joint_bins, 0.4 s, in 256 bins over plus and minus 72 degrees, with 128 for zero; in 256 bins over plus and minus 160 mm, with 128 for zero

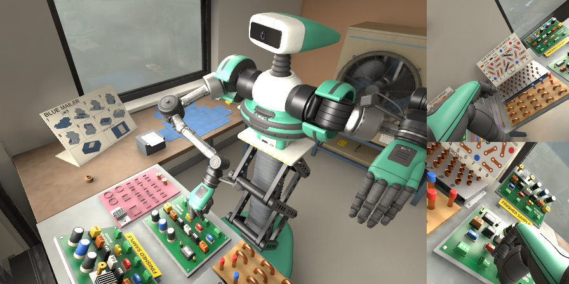R joints 74 26 -102 111 28 -80 96, 420 14 52, 0 0 -100, 100 1 0, 0, tips 21 44 80, 18 46 124, 6 44 74, -10 40 66, -22 39 60. L joints 112 116 -69 130 99 -88 16, 296 420 394, 0 -1 -100, -100 0 0, 96, tips 15 12 123, 21 -106 124, 4 -106 125, -13 -107 122, -28 -104 102. Torso joints 309. Base. Camera 775 449 783, -56 -60 -57, -73 69 0

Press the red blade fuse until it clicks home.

127 127 128 124 127 131 126 0 128 128 128 128 128 128 128 128 128 128 128 128 128 128 128 128 128 128 128 128 128 128 255 128 128 128 128 128 128 128 128 128 128 128 128 128 128 128 128 128 128 128
